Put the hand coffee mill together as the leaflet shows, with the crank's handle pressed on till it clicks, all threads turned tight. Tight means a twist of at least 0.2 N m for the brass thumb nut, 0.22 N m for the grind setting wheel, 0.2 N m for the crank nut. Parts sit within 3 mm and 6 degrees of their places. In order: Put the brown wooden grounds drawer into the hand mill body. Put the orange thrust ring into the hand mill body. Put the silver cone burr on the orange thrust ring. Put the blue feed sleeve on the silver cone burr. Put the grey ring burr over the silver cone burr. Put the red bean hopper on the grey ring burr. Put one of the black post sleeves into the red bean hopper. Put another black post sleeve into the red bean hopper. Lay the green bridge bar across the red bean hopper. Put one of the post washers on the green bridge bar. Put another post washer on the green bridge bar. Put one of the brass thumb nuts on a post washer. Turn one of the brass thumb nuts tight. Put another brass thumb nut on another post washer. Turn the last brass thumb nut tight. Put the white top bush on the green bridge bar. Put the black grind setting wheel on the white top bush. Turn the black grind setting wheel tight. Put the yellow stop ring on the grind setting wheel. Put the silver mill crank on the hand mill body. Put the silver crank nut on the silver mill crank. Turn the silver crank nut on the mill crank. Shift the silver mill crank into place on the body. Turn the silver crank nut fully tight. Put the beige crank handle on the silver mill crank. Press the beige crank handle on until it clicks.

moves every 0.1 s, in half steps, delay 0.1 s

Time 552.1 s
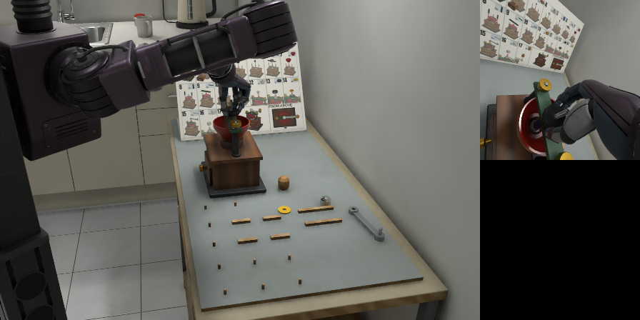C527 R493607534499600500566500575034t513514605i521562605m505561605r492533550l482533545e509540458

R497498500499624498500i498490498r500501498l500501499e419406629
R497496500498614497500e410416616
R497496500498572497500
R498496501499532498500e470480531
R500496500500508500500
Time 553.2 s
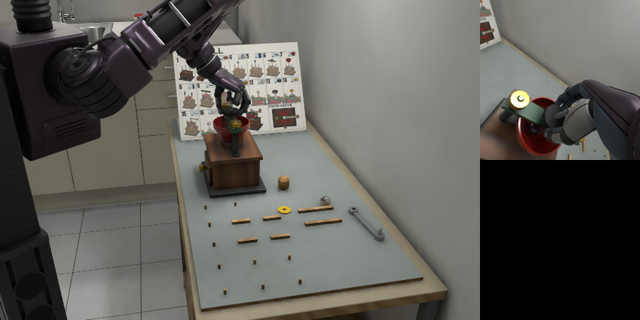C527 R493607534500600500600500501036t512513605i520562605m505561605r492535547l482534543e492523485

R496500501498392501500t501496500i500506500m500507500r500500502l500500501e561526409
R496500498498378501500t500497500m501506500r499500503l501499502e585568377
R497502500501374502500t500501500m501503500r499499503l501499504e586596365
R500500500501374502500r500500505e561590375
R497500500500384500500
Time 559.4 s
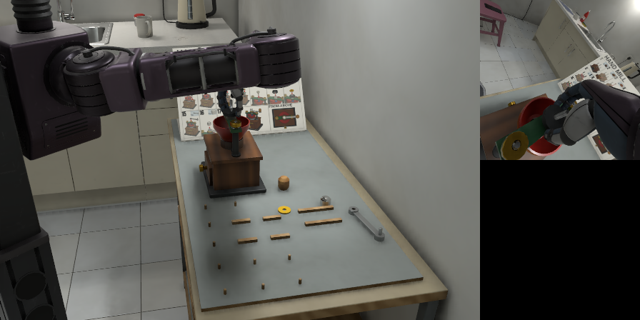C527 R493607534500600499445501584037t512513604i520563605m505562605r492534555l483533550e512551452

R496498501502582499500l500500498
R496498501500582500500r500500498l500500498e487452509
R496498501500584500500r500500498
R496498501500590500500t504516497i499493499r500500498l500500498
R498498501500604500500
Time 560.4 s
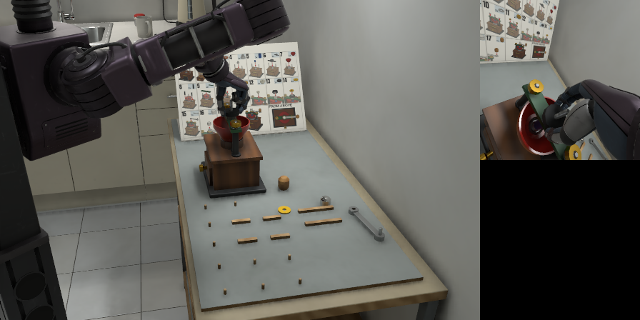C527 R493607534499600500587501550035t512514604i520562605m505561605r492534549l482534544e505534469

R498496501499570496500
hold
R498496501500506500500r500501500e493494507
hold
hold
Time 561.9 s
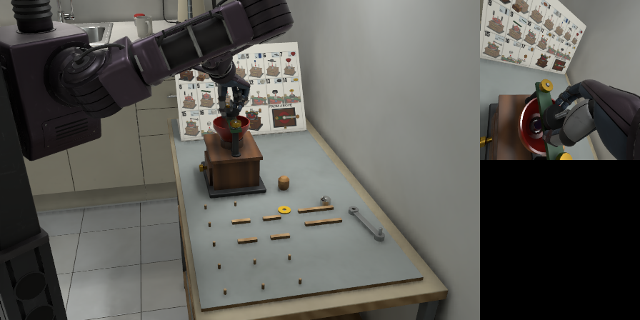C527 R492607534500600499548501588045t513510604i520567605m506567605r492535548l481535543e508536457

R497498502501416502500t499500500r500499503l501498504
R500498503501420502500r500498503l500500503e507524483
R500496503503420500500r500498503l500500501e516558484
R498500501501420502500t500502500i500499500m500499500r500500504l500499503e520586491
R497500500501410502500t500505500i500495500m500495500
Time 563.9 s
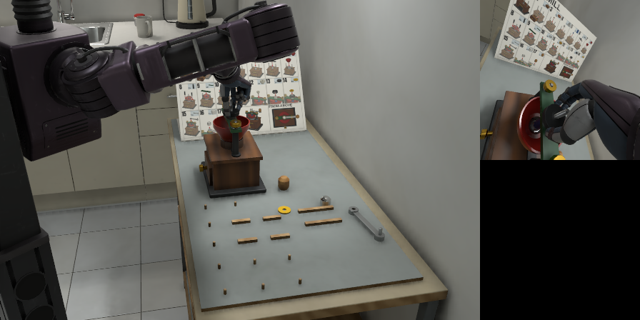C527 R493607534499600500549501587035t512515604i520563605m505562605r492534550l482533545e510541456

R497498502499626498500r500501498l500501499e432416630
R496498501498622497500e411406628
R498496501499594496500e421430596
R497496502499550496500
Rt506517497r499501499l500501499
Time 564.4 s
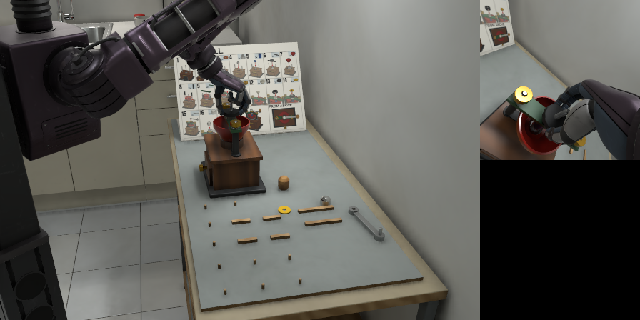C527 R493607534500600500600500509035t511515604i520563605m505562605r492535548l482534544e495525482

hold
hold
R498498504500504500500t503512498i499494499m500495499e492492506
R498498504500498500500t500504500i500498500m500499500e490486502
R499498506500458500500t499499500i500501500m500501500e504486478
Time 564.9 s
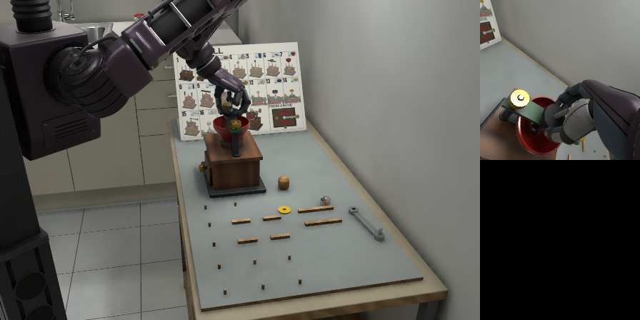C527 R493607533500600500600500501035t513515605i520563605m505561605r491536547l482535543e493523484

R498498504497412500500t500497500i500503500m500503500e536504436
R497500502498382501500t501496500i500505500m500505500e572544394
R496500501500374500500i500504500e587582369
R499500498501378502500e572590369
R499500498500378500500m500502500r500500501l500499501e548576386
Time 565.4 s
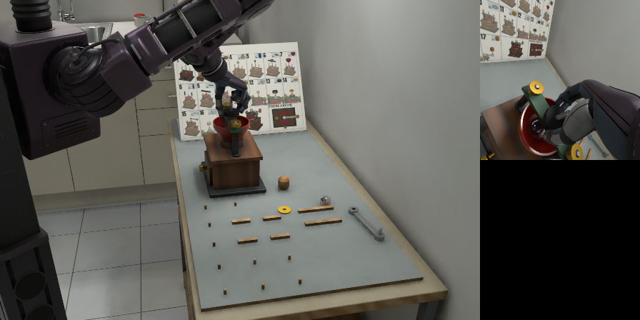C527 R492607534499600500571501570045t513510605i520568605m505567606r491536547l482535543e506533462

R498500501500392500500t500501500r501498505l500498504
R497500502502404499500r500499504l500499503
R497498502501414502500l501499505
R498498501501422502500r500500502e507522483
R500496503503424500500l501499503e516556484
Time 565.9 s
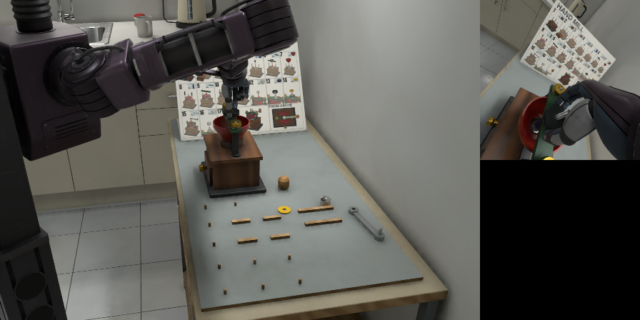C527 R492607534500600499497501600045t513510605i520568605m505568606r491534551l482533547e509538451

R498500501502422499500r500500502e520584491
R497500500500412500500t500505500i500495500m501495500r500500503l500500501
R494500499500400500500l500500501
R493498500501408502500i500495500m500494500
R494498502503442500500t500499500m500494500
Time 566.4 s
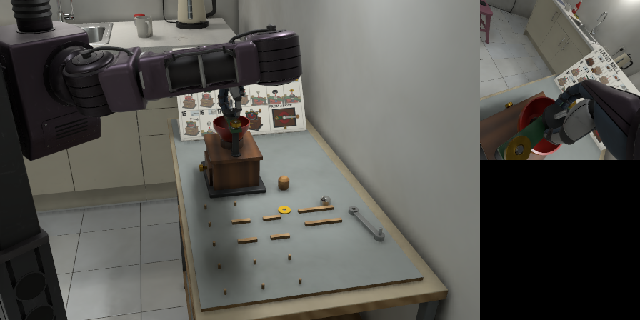C527 R493607534500600499439501580039t513513605i520565605m505565606r492534555l482533550e512552453

R497498502502500499500i500501500m500494500
R498500501499560498500t498503499i500499500m500498499
R500500500499594498500t499512498i500495499m500497498r500500499l500500499e496452456
R499500498500598500500t501517497i500492498m500494497r500500497l501500498
R497498500502588499500t503518497i499491498m500492497e489436484
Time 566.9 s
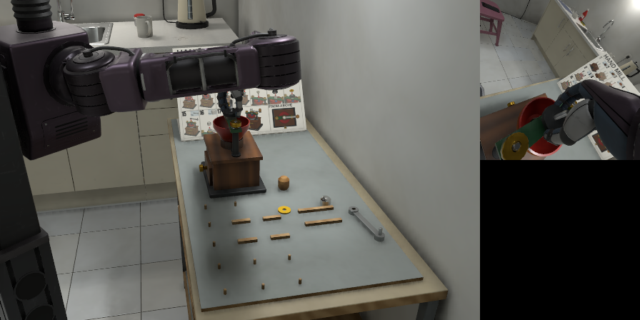C527 R493607534500600499446501584037t512513604i520563605m505562605r492534555l482533550e512552452

R496498501500582500500t504516497l501500498e486438500
R494498499500584500500t505516497m499492498r500500498l501500498
R494498499500586500500r500500498
R496498501500594497500t506516497r500500498l500500498
R496498501500608497500
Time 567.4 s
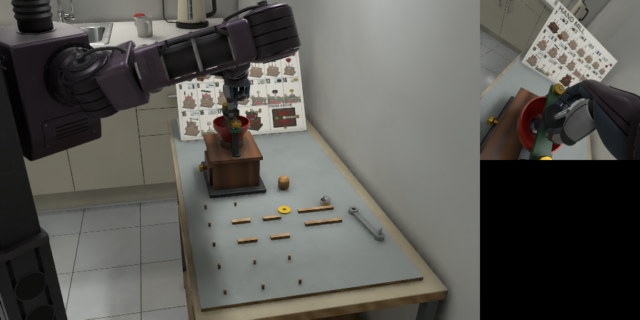C527 R493608534499600499514501599035t511514604i520562605m505561605r492534551l483533547e510540451

R496496501500620497500r500500498l500500498e488486581
R494496502500624497500e464448610
R494496502499626498500e437416627
R496496501498624497500r500501498l500501499e413404631
R497496502499602496500e417424604
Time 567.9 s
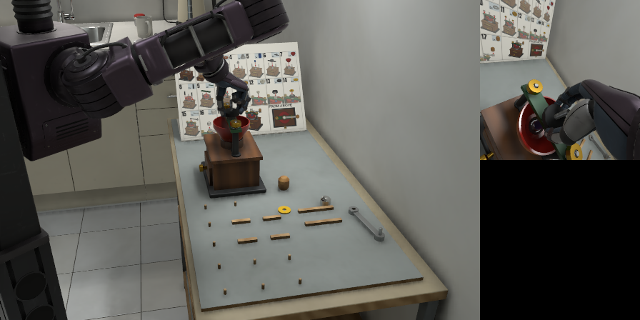C527 R493608534499600500589501546035t513514604i520562605m505561605r492534549l482533545e504533471

R497494502499558496500
hold
R498496501500504500500
hold
hold
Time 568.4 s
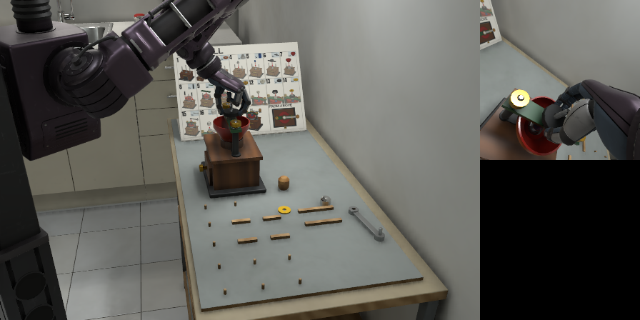C527 R493608533500600500600500502035t513514604i520562605m505561605r492535548l482534544e493524484

R496496505499502498500t504513498i499493499m500494498r500501500e490490507
R498496504499498498500t501505500i500497500m500498500e487486506
R498496504499458498500t500499500i500501500m500501500r500499500e501484477
R498498504498412501500t500497500i500503500m500503500r500499500e535502434
R495500503498382501500t500496500i500505500m500504500e572542394
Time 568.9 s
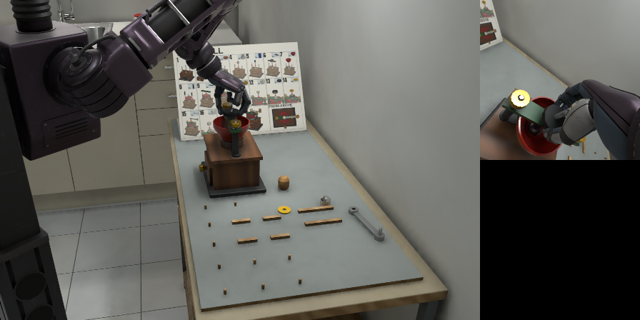C527 R493607534500600500600500509037t513513605i520563605m504562606r492535548l482534544e492522484

R497500500500376503500i500504500e587578369
R499500498500376500500t500499500e573590371
R499500498500378500500m500503500r500500501l500500501e549576385
R496500501502392499500t500501500r500500503l500499502
R496498501501406502500m501502500r500499503l500499504
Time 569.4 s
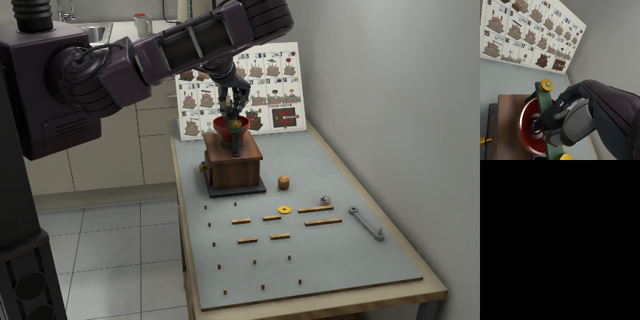C527 R493607534500600499539501592045t513510604i520567605m504567606r492534548l482534544e509538454

R497498502501416502500r500500505
R500498503501422502500i500501500e506518484
R500498503502424499500l500500501e516556484
R498500501502422499500r500500502l500500501e520584491
R497500500500414500500t499505500i500495500m500494500l500500502
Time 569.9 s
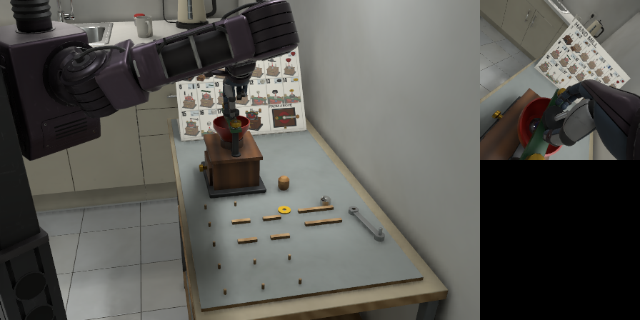C527 R492607534500600499479501598045t513510605i520568605m505568606r492534554l482533548e510541451

R494500499501398502500
R493498500501408502500t500505500i500495500m500494500
R494498502501442502500t500499500i500495500m500499499
R497498502500500500500t499500500i500495500
R498500501499560498500i500498500
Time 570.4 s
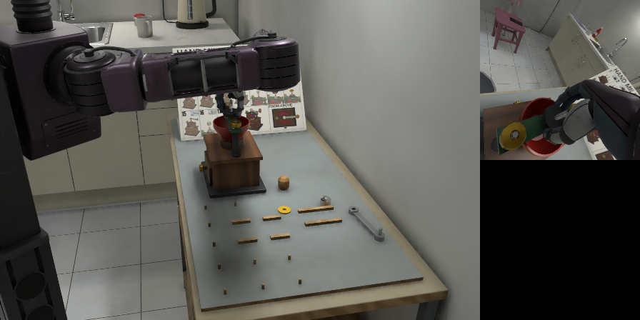C527 R492607534499600500423500563038t514512605i520562605m505563606r492534555l482533550e512555456

R500500500500594497500t499508499m500496499e495448455
R499498498500596497500t501515498i499496499m500493499r499500498l501500498
R497498500502588499500t502518497i499491498m500491498
R496498501500582500500t504516497r500500497e487444499
R496498501500582500500t504517497i499489498m500490498l501500498
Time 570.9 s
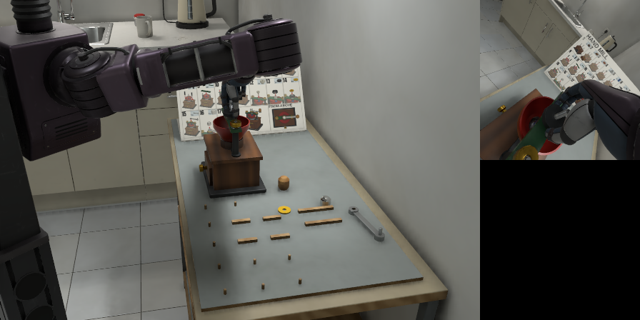C527 R493608534501600500473501596035t512514604i520562605m505561605r491534554l482533548e511545450

R497498500500584500500r500500498
R497498500500592500500r500500498l500500498
R497498500500606500500e497500551
R496498501499618498500t505518497m499491497r500500498l500500498e488488581
R494498502500624497500e468454608
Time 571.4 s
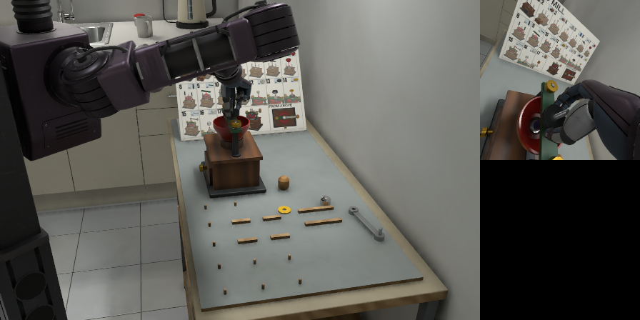C527 R493607534499600500544501590034t512514605i520561606m506561605r492534551l482533546e510540455

R494498502499628498500r500500498l500501498e441426629
R496498501499626498500e415404630
R496496501498604497500e414422608
R496496501499564496500t505518496r500501499l500501499
hold
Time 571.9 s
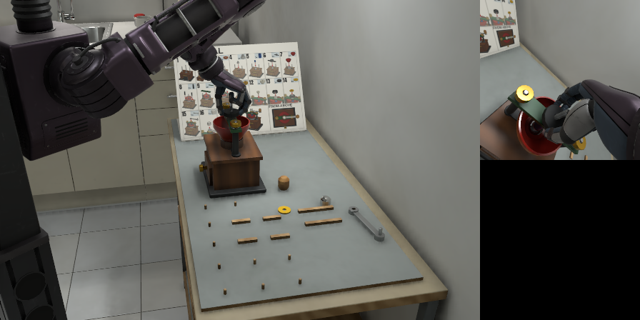C527 R493608534499600500599501513034t513514605i520561606m505560605r492534548l482534544e496525481

R497496502500506500500
R497496502
Rt504516497i499492498m500493498r500501500
R495496503499502498500t502507499i499496499m500497499e490492507
Rt500499500i500501500m500501500r500499500e486488507
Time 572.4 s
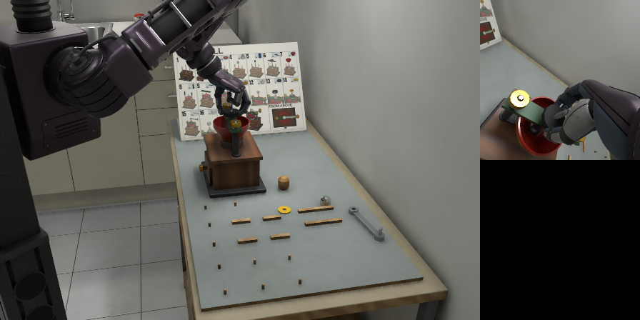C527 R493608533500600501600500502035t514514605i520561606m505560605r492535548l482534543e493524484

R496498505500468500500t500497500i500503500m500503500r500499500
R498498504498422501500t500496500i500505500m500504500
R496500501497388502500t500496500i500506500m500506500r500500503l500500502e565532401
R496500498498376501500t500499500i500504500m501505500r500499503l500499502e584570376
R497500500501376502500t500501500r500500506l500499505e580592366
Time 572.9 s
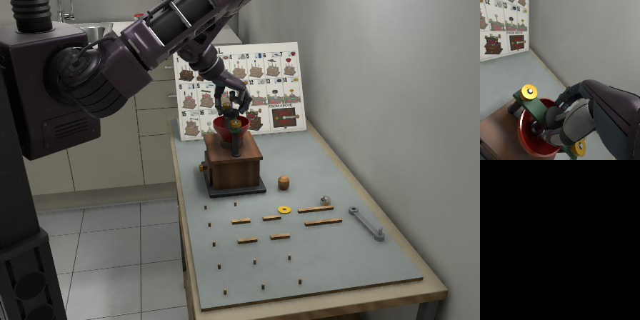C527 R492607534500600499586501551046t513509605i520568606m505567605r492534549l482534544e502527470

R500500500501376502500l500500503e556584381
R497500500500388500500l500500502
R496500501500404500500r499500502l501499503
R497500502501414502500
R500498503501420502500l500500501e505514482
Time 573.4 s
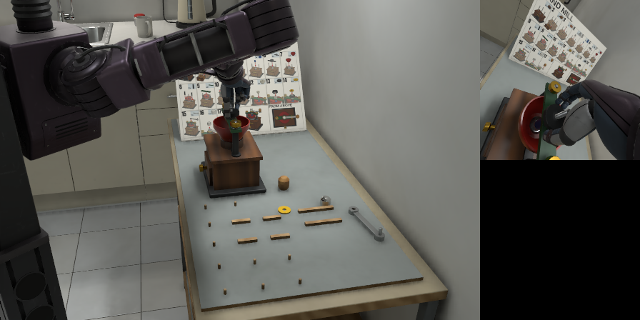C527 R492607534500600499518501598046t513510605i520568606m505569605r492534554l482533548e509537453

R500498503503422500500l500500501e514552485
R497498502502424499500e519580489
R497500500500416500500t499505500i500495500m500495500
R497498500500402500500
R493498500501406502500i500495500m500495500
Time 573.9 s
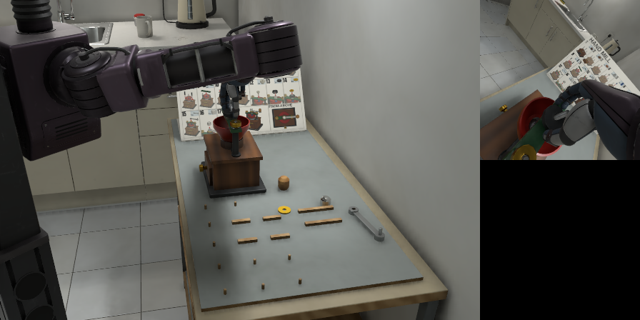C527 R493607534501600499455501589044t513511605i520568606m505568605r491534555l482533550e512549451

R494498502502436503500t500499500i500494500m500495500
R496500501501492502500i500494500m500495500
R498500501500554497500i500494500m500494500
R500500500499592496500t500506499i500498499m500498499e496452456
R500498500500598497500t501513498i499495498m500496498r500500498l500500498
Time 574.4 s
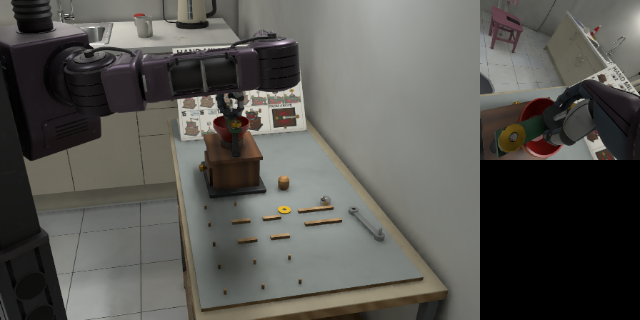C527 R492608534500600499431500572037t513511605i520560606m506561606r491534555l482533550e512554454

R499500498500590500500t502519497i498492498m499493497l501500498e489434484
R497500500500584500500m499491497r500500497e486436500
R497498500500582500500t502517497i499490498l501500498
R497498500500584500500r500500498
R500498500502590499500m500490497r500500498l500500498
